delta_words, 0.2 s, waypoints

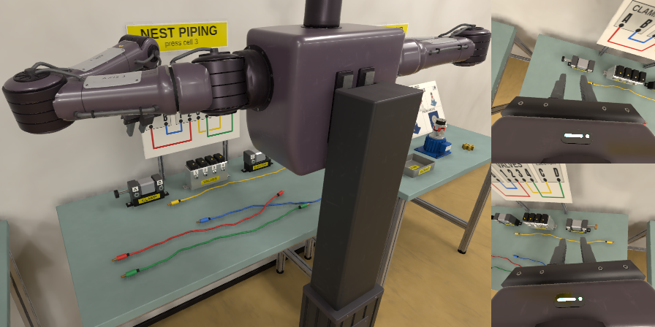R 196 354 1198, -54 72 45, 70 7 71, 27. L -323 367 929, -38 82 43, 73 -2 68, 27. Base. Camera 702, 0 46 89, 100 -1 0

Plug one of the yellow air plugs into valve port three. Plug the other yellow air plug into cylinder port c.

R right 2 down 25 away 17 tipnear 1 cw 9 L down 22 away 14 tipnear 1 ccw 7 tipright 1 B500500500
